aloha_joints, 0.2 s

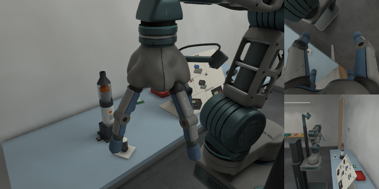R joints -84 7 -24 109 0 95 -13, 123 367 1095, 0 0 -100, 0 100 0, 160, tips 0 -93 158, 93 0 158, 0 93 158, -93 0 158. Torso joints 529. Camera -111 568 1322, 72 -52 -46, -59 -80 -3
[-1.467, 0.120, -0.424, 1.902, 0.000, 1.664, -0.224, 1.00, 0.000, -0.093, 0.158, 0.093, 0.000, 0.158, 0.000, 0.093, 0.158, -0.093, 0.000, 0.158, 0.529]

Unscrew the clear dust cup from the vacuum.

[-1.467, 0.120, -0.423, 1.902, 0.000, 1.663, -0.223, 1.00, 0.000, -0.092, 0.158, 0.092, 0.000, 0.158, 0.000, 0.092, 0.158, -0.092, 0.000, 0.158, 0.529]
